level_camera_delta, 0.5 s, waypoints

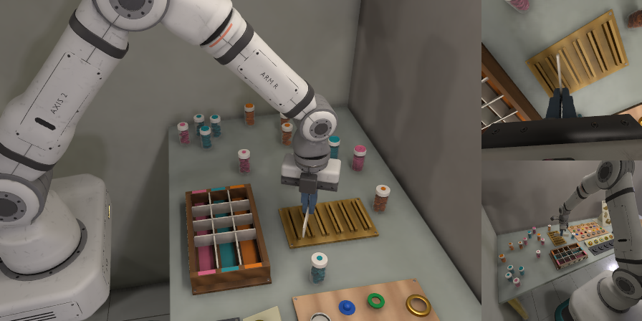R 115 633 642, 1 100 0, 96 -1 -28, 2. Base. Camera 704, -3 61 79, 100 5 0

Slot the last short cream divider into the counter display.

R410501462500567500498
